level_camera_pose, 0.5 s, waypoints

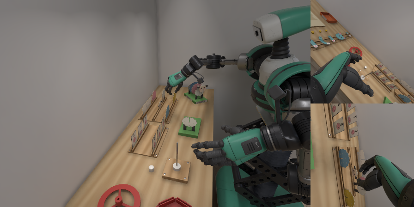R 91 413 955, -11 86 49, -94 7 -33, 21, tips 14 29 124, 21 64 125, 4 65 125, -10 40 66, -21 39 60. L 150 325 405, -38 45 80, 84 -20 51, 96, tips 15 12 123, 21 -106 124, 4 -106 125, -13 -107 122, -28 -104 102. Base. Camera 561, -2 45 89, 100 4 0
R523603489489586549406507467021t500500500i500500500m500500500r500500500l500500500 L537581351462545580584480551096t500500500i500500500m500500500r500500500l500500500 B500500500

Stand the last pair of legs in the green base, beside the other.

R510608526518586548404504528021t500501500
